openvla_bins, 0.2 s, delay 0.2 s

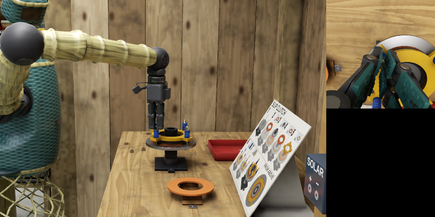R -25 55 1505, -1 98 19, 19 -18 96, 8. Base. Camera 512, 1 -98 -19

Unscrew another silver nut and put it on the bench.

128 128 128 128 126 127 56 128 128 128
